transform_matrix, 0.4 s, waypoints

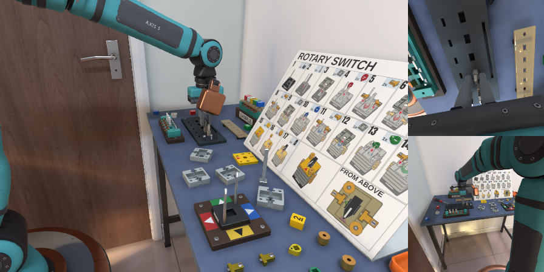R 641 250 828, 1 0 -100, 99 13 1, 15. Camera 487 -517 1119, 17 90 -40, 98 -19 0
matrix: -0.130 0.992 0.005 0.641 0.992 0.130 -0.001 0.250 -0.001 0.005 -1.000 0.828; gripper: 0.015

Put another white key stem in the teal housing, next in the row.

gripper: 0.000
